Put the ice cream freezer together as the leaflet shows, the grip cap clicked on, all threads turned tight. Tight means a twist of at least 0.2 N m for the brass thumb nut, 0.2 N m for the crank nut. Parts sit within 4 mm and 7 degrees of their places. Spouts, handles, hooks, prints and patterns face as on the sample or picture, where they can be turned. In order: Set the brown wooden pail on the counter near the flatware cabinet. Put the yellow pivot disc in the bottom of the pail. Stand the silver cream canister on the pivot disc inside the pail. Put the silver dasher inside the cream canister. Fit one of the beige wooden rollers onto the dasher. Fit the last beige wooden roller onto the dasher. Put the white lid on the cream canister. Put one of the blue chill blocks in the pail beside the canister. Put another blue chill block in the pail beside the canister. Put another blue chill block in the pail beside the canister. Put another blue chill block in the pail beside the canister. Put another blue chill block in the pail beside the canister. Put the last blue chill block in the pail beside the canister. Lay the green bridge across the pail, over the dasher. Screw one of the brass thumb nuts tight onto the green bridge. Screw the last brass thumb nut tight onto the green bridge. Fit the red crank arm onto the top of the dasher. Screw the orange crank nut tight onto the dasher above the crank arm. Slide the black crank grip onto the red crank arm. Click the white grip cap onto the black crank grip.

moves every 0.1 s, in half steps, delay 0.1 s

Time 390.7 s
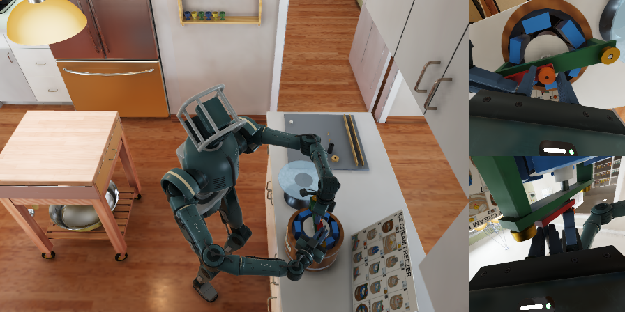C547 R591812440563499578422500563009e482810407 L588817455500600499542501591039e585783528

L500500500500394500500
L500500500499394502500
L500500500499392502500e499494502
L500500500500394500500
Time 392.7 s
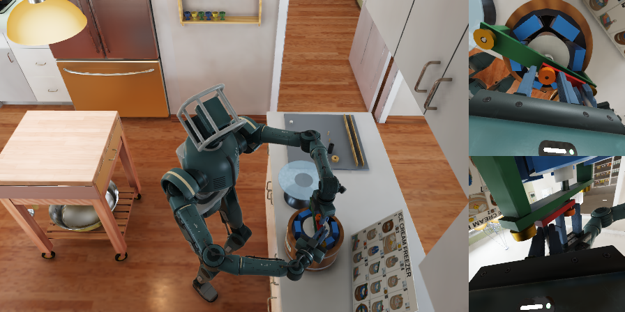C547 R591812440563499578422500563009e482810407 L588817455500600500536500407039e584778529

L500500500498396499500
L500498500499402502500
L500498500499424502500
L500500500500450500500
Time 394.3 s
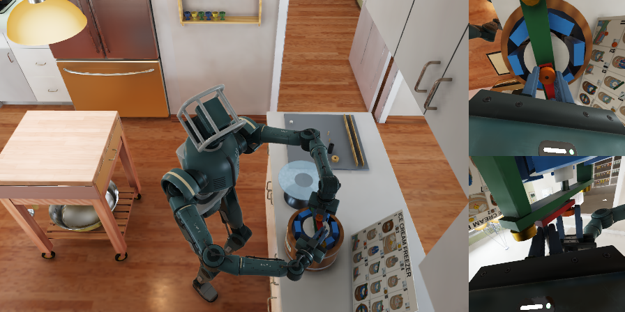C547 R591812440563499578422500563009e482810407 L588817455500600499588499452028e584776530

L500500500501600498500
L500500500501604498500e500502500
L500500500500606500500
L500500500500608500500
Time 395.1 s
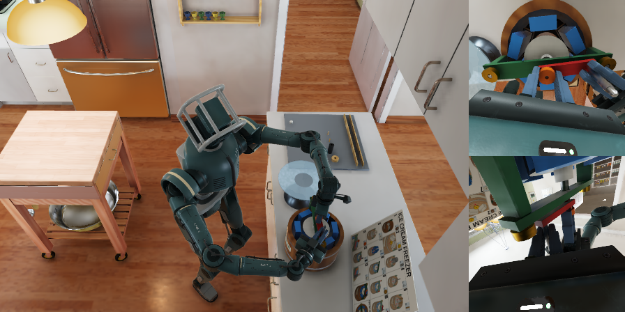C547 R591812440562499578422500563009e482810407 L588817455500600499457499410028e584779529

L500500500501606498500
L500500500501606498500e500500500
L500500500501608498500
L500500500501606498500
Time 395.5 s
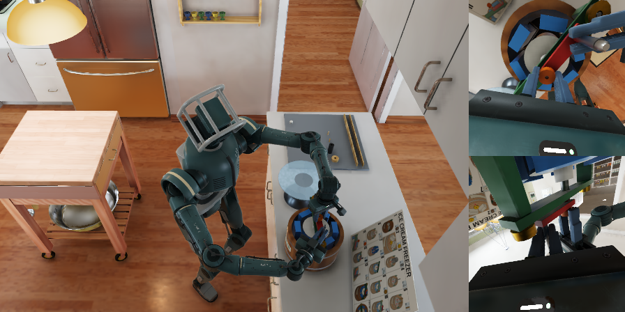C547 R591812440563499578422500563009e482810407 L588817455500600499406500467028e584780529

L500500500501608498500
L500500500501606498500e500500500
L500500500501606498500
L502500501501604498500
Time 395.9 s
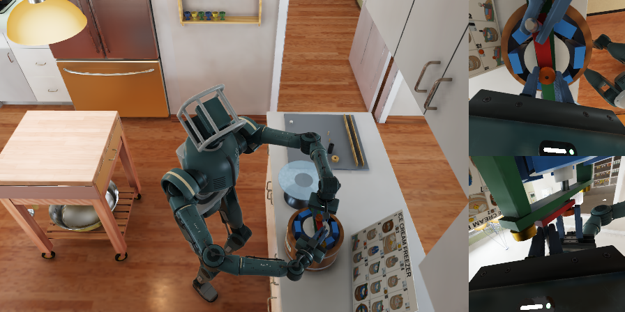C547 R591812440562499578422500562009e482810407 L588817455500600499410500543028e585781529

L502500501501608498500
L502500501501608498500e500500500
L500500500501606498500
L500500500499604497500
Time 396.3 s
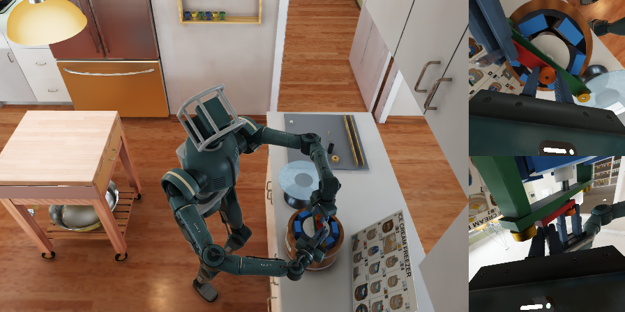C547 R591812440563499578422500563009e482810407 L588817455500600500468500595028e585782528

L500500500498606499500
L500500500500606500500e501500503
L500500500500606500500
L500500500500606500500
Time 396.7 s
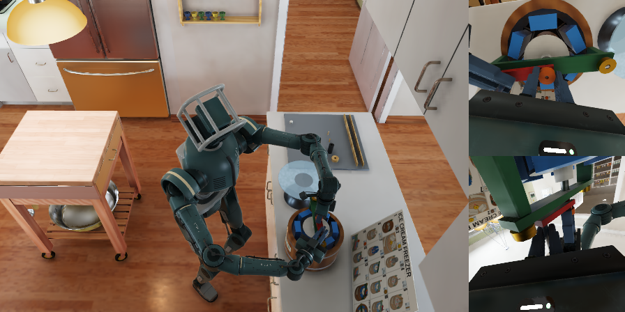C547 R591812440563499578422500563009e482810407 L588817455500600500544500590028e585782528

L500500500500604500500
L500500500500598500500e500498500
L500500500500574500500
L500500500500548500500
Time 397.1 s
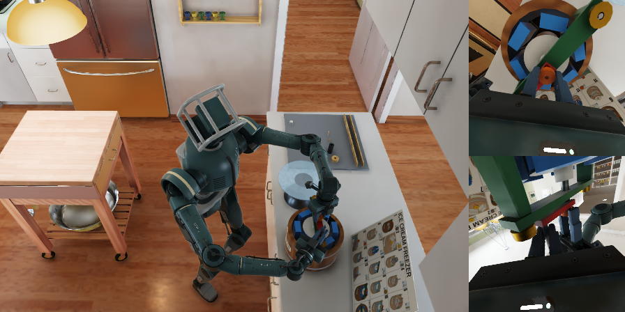C547 R591812440563499578422500563009e482810407 L588817455500600500593500537028e585783528

L500500500500524500500
L500500500500508500500
hold
hold
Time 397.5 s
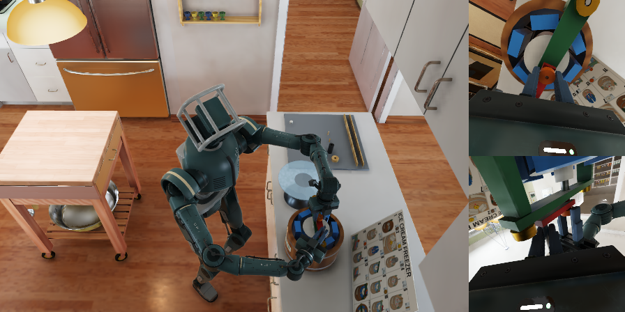C547 R591812440563499578422500563009e482810407 L588817455500600500598500522028e585783528

L500500500500500500511
hold
hold
hold
L500500500500492500500
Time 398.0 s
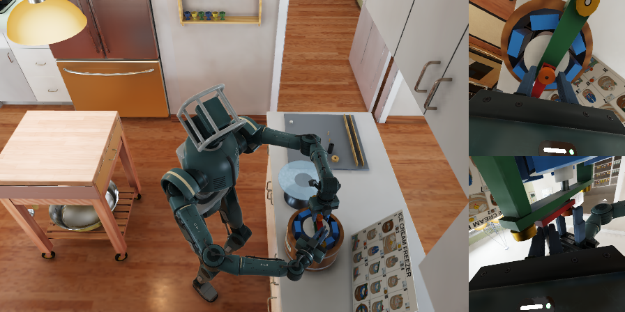C547 R591812440563499578422500563009e482810407 L588817455500600500598500522039e585783528

L500500500500476500500
L500500500500452500500
L500500500500424500500
L500500500500404500500e501494503
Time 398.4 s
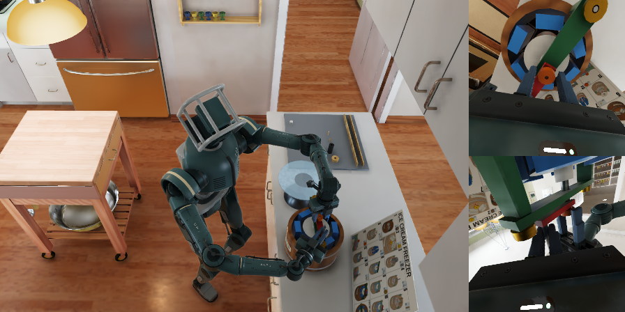C547 R591812440563499578422500563009e482810407 L588817455500600500592500539039e585783528

L500500500498396499500
L500500500498392499500
L500502500499392502500e498498504
L500500500499394502500
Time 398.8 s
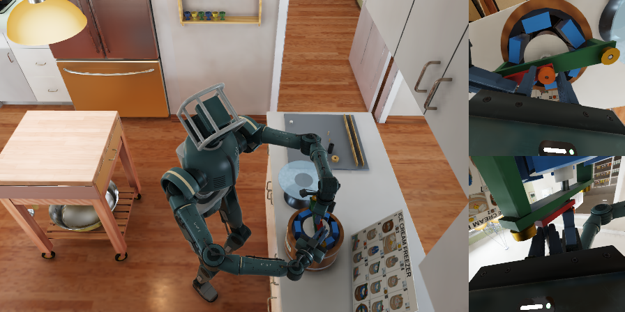C547 R591812440563499578422500563009e482809407 L588817455501600499540500591039e585782528

L500498500500394500500
L500498500500394500500
L500500500499394502500e501494503
L500500500499394502500
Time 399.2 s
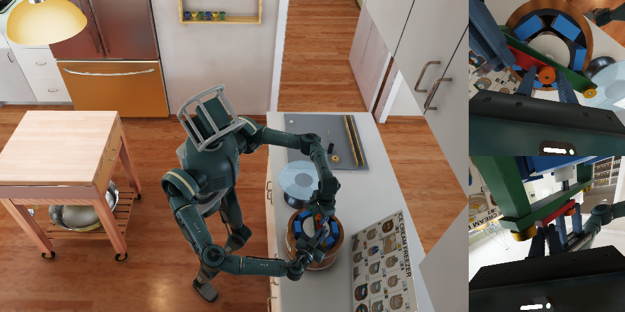C547 R591812440563499578422500563009e482810407 L588817455501600500464501593039e585782528

L500500500500396500500
L500502500500412500500
L500500500500438500500
L499500502500464500500e498494504
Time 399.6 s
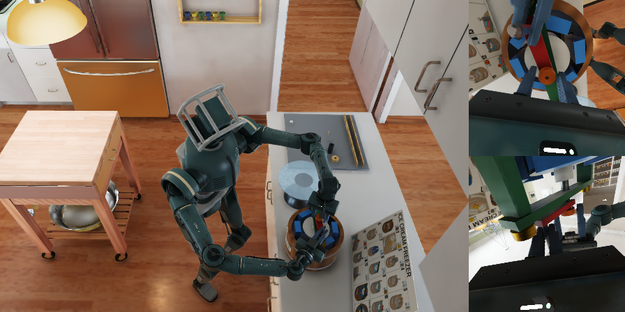C547 R591812440563499578422500563009e482810407 L588817455500600499411501545039e585781528

L500500500500484500500
hold
hold
L500500500500502500483
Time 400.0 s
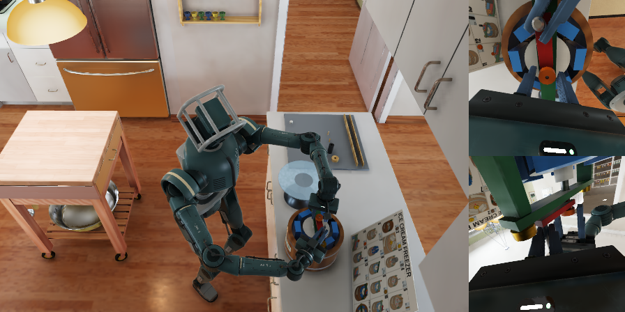C547 R591812440563499578422500563009e482810407 L588817455501600500404501529039e584780529

hold
hold
hold
L500500500500506500500
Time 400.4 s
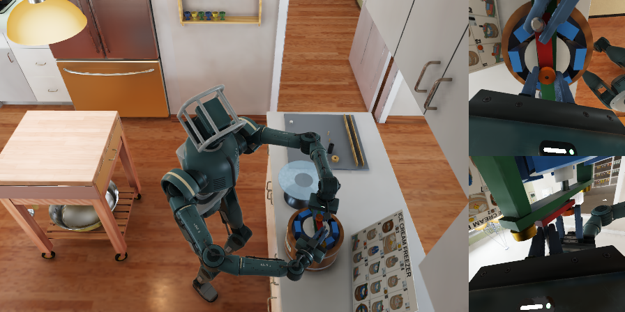C547 R591812440563499578422500563009e482810407 L588817455501600500405501530029e584780529

L500500500500520500500
L500500500500542500490
L500500500500566500500
L499500502500582500500
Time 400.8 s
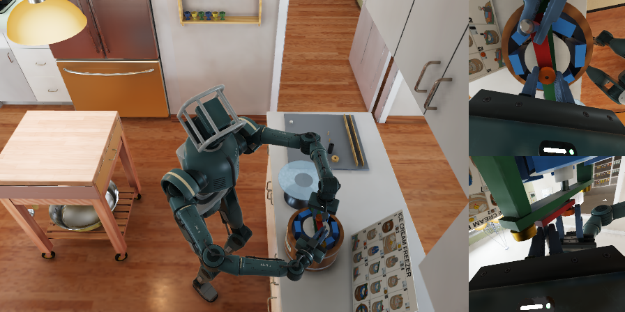C547 R591812440563499578422500563009e482810407 L588817455500600500411501545029e584781528

L499500502500590500500e502500501
L500500500500596500500
L500500500500598500500
R500500500 L500500500500596500500
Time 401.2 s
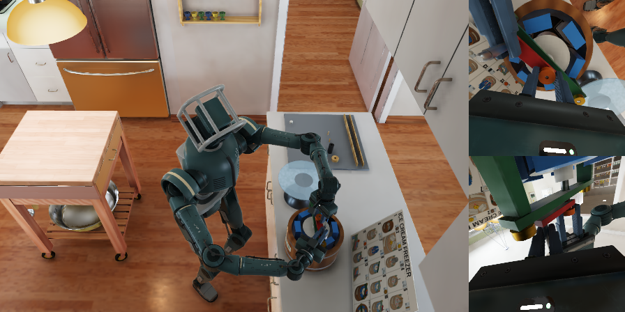C547 R591812440563499578422500563009e482810407 L588817455500600499456501590029e585781528

L500500500500594500500e501498503
L500500500500594500500
L500500500500590500500
L500500500499578497500
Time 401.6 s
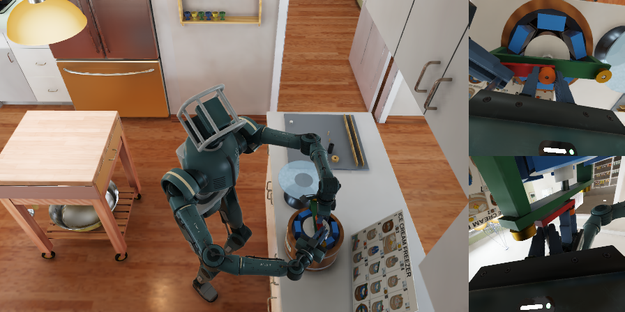C547 R591812440563499578422500563009e482810407 L588817455500600500524500597029e585782528

L499500502499556497500
L499500502500534500500
L500500500
hold
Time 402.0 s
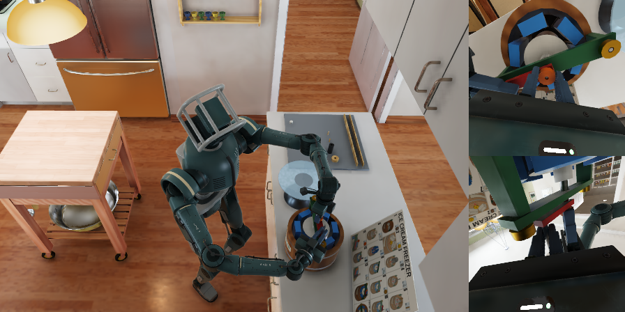C547 R590812440563499578422500563009e482810407 L588817455501600499561500579029e585783528

L500500500500502500500
hold
L500500500500506500500
L500500500500510500500
L500500500500514500500
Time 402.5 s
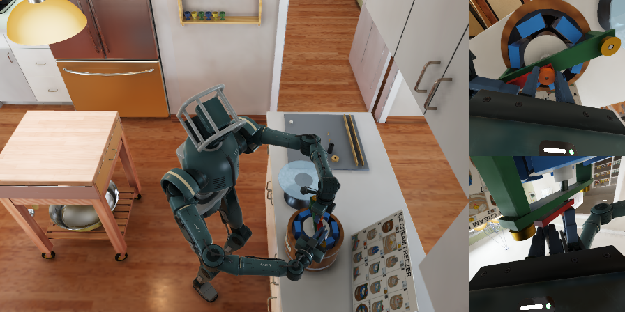C547 R590812440563499578422500563009e482810407 L588817455500600499564500577029e585783528

L501500498500516500500
L501500498500512500500
L500500500500506500500
hold
